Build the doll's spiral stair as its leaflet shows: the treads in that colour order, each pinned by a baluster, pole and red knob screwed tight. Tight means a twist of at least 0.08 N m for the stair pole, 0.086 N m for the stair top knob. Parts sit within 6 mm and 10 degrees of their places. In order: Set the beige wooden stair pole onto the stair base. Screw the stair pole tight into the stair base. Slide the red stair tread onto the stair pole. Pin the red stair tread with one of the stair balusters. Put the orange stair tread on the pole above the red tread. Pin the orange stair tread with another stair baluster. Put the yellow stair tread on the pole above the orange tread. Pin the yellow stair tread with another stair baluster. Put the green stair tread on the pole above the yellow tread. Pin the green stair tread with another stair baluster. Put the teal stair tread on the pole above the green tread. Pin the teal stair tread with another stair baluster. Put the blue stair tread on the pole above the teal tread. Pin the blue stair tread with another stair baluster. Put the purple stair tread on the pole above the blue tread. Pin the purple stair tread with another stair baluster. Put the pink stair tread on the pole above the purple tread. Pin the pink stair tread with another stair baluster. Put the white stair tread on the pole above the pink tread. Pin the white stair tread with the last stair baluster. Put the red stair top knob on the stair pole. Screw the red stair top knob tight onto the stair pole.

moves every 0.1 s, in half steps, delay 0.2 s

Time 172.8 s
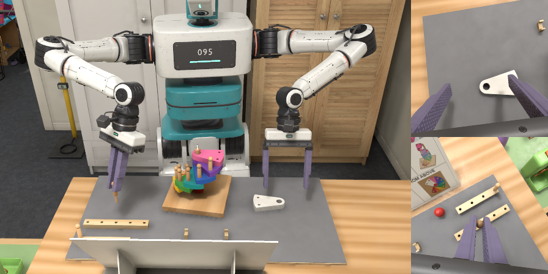C532 R434677477478594473422500563012e385604535 L554696498499594466400500503108e612605561

R594466569
R600464559e576462473
R606464548e591460474
R610464537
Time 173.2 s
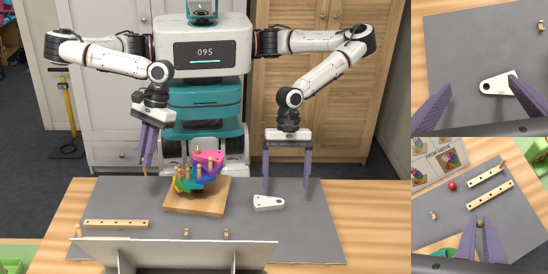C532 R453669493478594473422500563012e394598531 L554696498499594466400500503108e612605561

R613466529
R613464523
R612466520
R604476519
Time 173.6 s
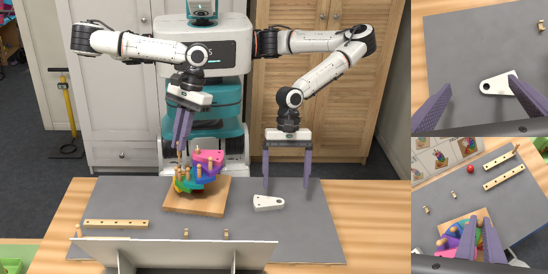C532 R478661501478594474423499563012e416590526 L554696498499594466400500503108e612605561

R590488516
R560508512
R532522506
R513518500
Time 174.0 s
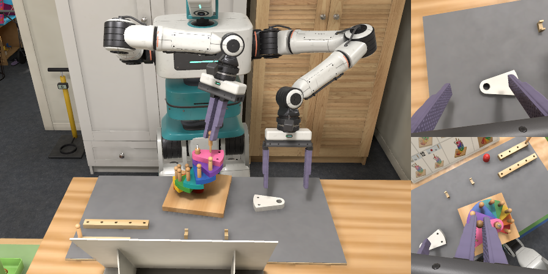C532 R499657505478594474423499563012e438588525 L554696498499594466400500503108e612605561

hold
hold
hold
hold
hold
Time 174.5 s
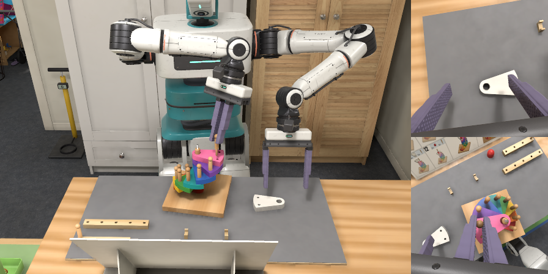C532 R502660506478594474422500563012e442590525 L554696498499594466400500503108e612605561

R503504499504500501500
R505508498506500500500
R505510498506500500500
R501510498506500500500
R501510498506500500500
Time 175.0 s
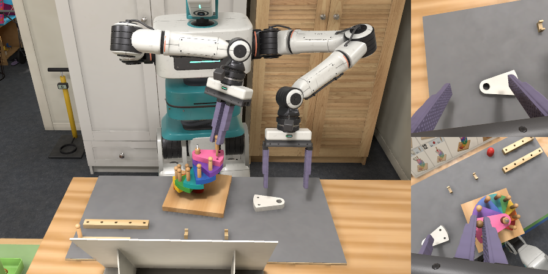C532 R502661505478595476422498563012e442591525 L554696498499594466400500503108e612605561

R501510498504500501500
R500512500502500501500
R499512502
R500510500
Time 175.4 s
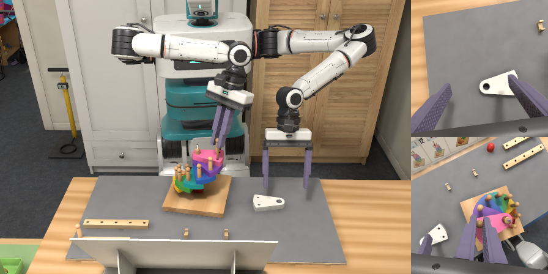C532 R503663505477595480422495563012e443593524 L554696498499594466400500503108e612605561

R500510500e502498501
R500510500
R500510500
R500512500
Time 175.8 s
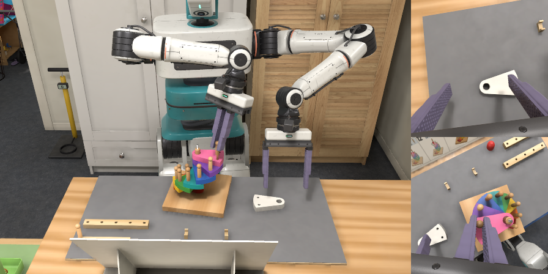C532 R503666505478596481423495563012e443593524 L554696498499594466400500503108e612605561

R500512500
R499510502
R499510502
R500512500
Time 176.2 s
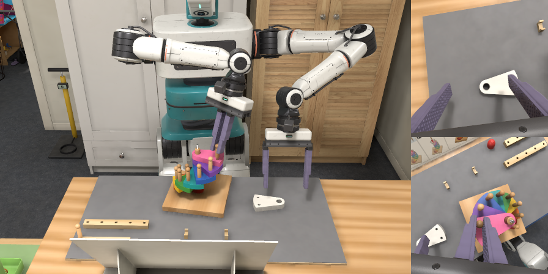C532 R503668505478595481423495563012e443594523 L554696498499594466400500503108e612605561

R500512500
hold
R500502500
hold
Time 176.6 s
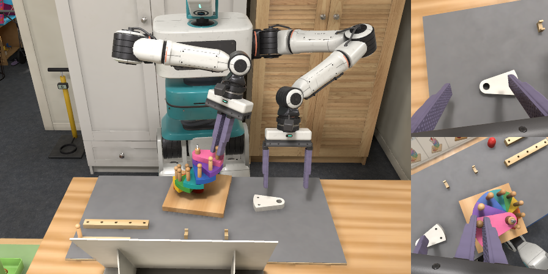C532 R503670505478596481423495563012e443595523 L554696498499594466400500503108e612605561

hold
R500502500500500500515
hold
hold
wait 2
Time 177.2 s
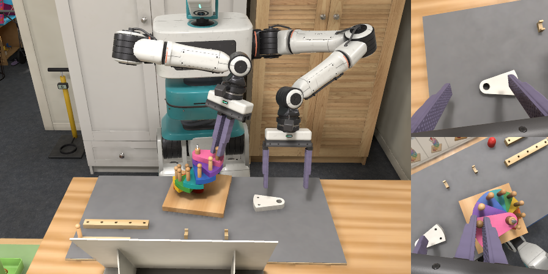C532 R503670505478595480423495563012e444595523 L554696498499594466400500503108e612605561

hold
L493506502
L484514503
R497490497 L470526506
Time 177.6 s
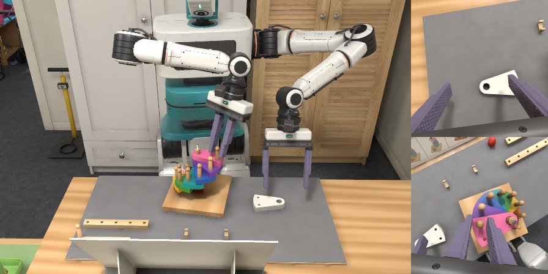C532 R503670505478595480422495563027e444595523 L554696498499594466400500503108e612605561

R491472490 L459538508
R474458478 L457540507
R454452464 L466530506
R428464454 L477518504
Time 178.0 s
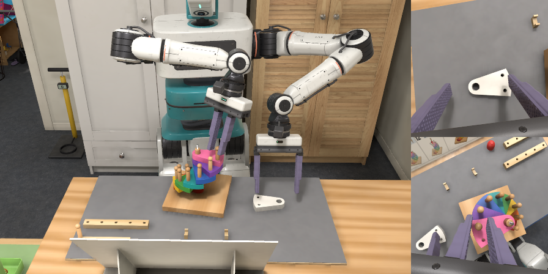C532 R501666504478595480422495563027e442594523 L547703500499594466400500503108e608607555

R406494450497500501500
R395522450
R394536452498500499500
R393542454e408520511
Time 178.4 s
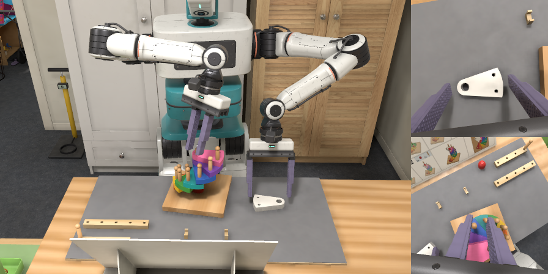C532 R484662494478595479422495563027e428592523 L543706500499594466400500503108e605610551

R391544455497500501500
R393542454
R393542454497500501500
R393544454496500500500
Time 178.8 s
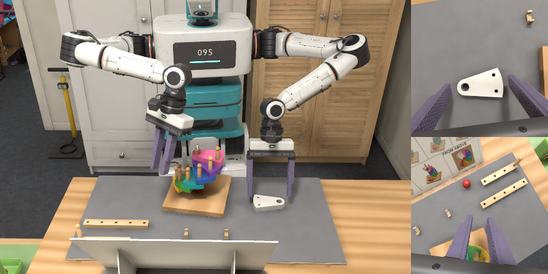C532 R460671483478595478422497563027e407597525 L543706500499594466400500503108e605610551

R393544454
R393542454
R393542454496502500500e448520530
R395542455
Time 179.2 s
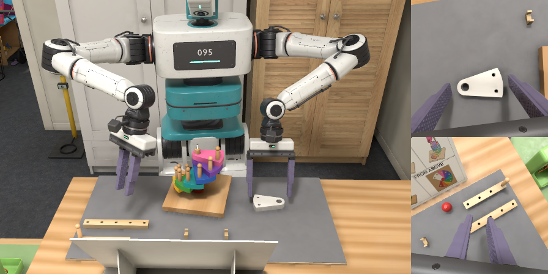C532 R436681473478595476422498563027e391604531 L543706500499594466400500503108e605610551

R399538456
R415534464498500499500
R439524475
R465514485
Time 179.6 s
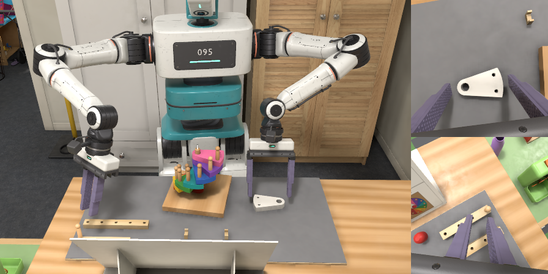C532 R413690463478594475423499564027e382610536 L543706500499594466400500503108e605610551

R488506493
hold
hold
L500514500
